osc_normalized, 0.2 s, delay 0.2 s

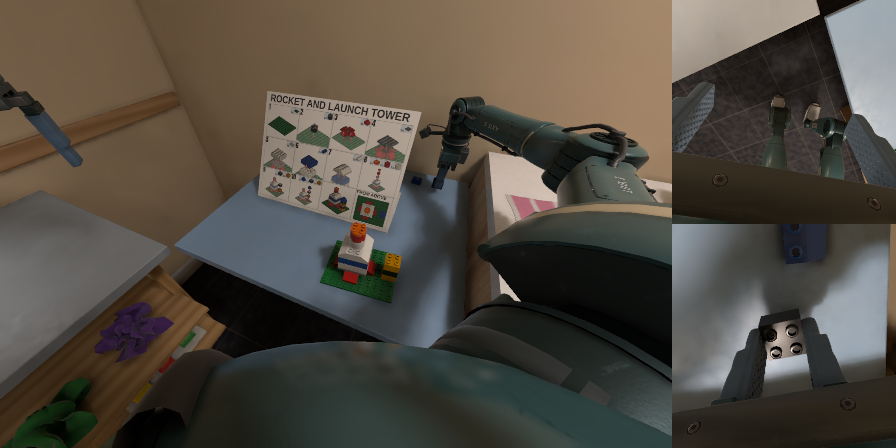R 448 -617 843, 0 0 -100, 59 -81 0, 30. L 559 208 1086, 0 1 -100, 0 -100 -1, 110. Base. Head -30 46. Camera 99 -40 1254, 60 -35 -72, -50 -87 0

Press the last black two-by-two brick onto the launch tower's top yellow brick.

[-0.248, 0.217, 0.064, -0.011, 0.002, 0.035, 0.64, 0.000, 0.000, 0.000, 0.000, 0.000, 0.000, -1.00, 0.000, 0.000, 0.000, 0.000, 0.000]
